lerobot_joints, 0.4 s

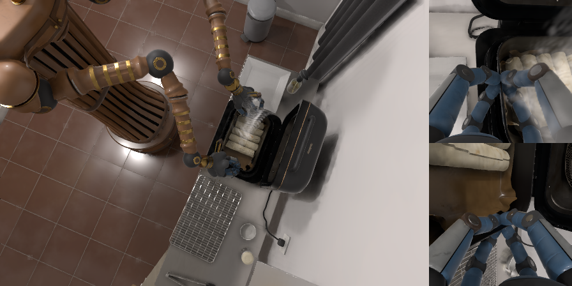R joints -46 86 118 99 155 58 136, 864 -179 120, 72 18 -67, 56 -71 42, 0, tips 0 -8 178, 12 -1 178, 0 12 179, -7 0 177. L joints 44 73 -105 99 -154 50 31, 865 133 122, 73 -18 -67, 40 -68 61, 3, tips 0 13 173, 12 -1 172, 0 -10 172, -10 3 172. Torso joints 454. Camera 797 -289 1411, -6 14 -99, 93 37 -1
{"right_j1.pos": -45.5, "right_j2.pos": 86.4, "right_j3.pos": 117.9, "right_j4.pos": 99.0, "right_j5.pos": 154.6, "right_j6.pos": 58.3, "right_j7.pos": 136.0, "right_grip.pos": 0, "right_thumb_x.pos": 0.0, "right_thumb_y.pos": -8.5, "right_thumb_z.pos": 178.4, "right_index_x.pos": 11.5, "right_index_y.pos": -0.8, "right_index_z.pos": 177.7, "right_middle_x.pos": -0.1, "right_middle_y.pos": 11.6, "right_middle_z.pos": 178.9, "right_ring_x.pos": -7.3, "right_ring_y.pos": 0.3, "right_ring_z.pos": 177.0, "left_j1.pos": 43.8, "left_j2.pos": 72.9, "left_j3.pos": -104.8, "left_j4.pos": 98.7, "left_j5.pos": -154.1, "left_j6.pos": 49.9, "left_j7.pos": 31.4, "left_grip.pos": 1, "left_thumb_x.pos": 0.0, "left_thumb_y.pos": 12.6, "left_thumb_z.pos": 173.0, "left_index_x.pos": 11.6, "left_index_y.pos": -1.3, "left_index_z.pos": 172.0, "left_middle_x.pos": 0.4, "left_middle_y.pos": -9.7, "left_middle_z.pos": 171.6, "left_ring_x.pos": -10.3, "left_ring_y.pos": 3.0, "left_ring_z.pos": 171.9, "t1.pos": 453.6}

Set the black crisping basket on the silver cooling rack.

{"right_j1.pos": -47.0, "right_j2.pos": 89.3, "right_j3.pos": 116.2, "right_j4.pos": 103.2, "right_j5.pos": 155.2, "right_j6.pos": 60.5, "right_j7.pos": 134.6, "right_grip.pos": 0, "right_thumb_x.pos": 0.0, "right_thumb_y.pos": 21.6, "right_thumb_z.pos": 155.4, "right_index_x.pos": -27.5, "right_index_y.pos": 0.1, "right_index_z.pos": 144.7, "right_middle_x.pos": -0.1, "right_middle_y.pos": -31.6, "right_middle_z.pos": 142.8, "right_ring_x.pos": 31.0, "right_ring_y.pos": -0.1, "right_ring_z.pos": 143.7, "left_j1.pos": 45.2, "left_j2.pos": 74.6, "left_j3.pos": -103.1, "left_j4.pos": 102.6, "left_j5.pos": -154.6, "left_j6.pos": 51.6, "left_j7.pos": 32.0, "left_grip.pos": 0, "left_thumb_x.pos": 0.0, "left_thumb_y.pos": -4.8, "left_thumb_z.pos": 160.0, "left_index_x.pos": -15.7, "left_index_y.pos": 0.3, "left_index_z.pos": 151.5, "left_middle_x.pos": -0.5, "left_middle_y.pos": 16.3, "left_middle_z.pos": 151.5, "left_ring_x.pos": 15.7, "left_ring_y.pos": -2.7, "left_ring_z.pos": 151.9, "t1.pos": 454.7}
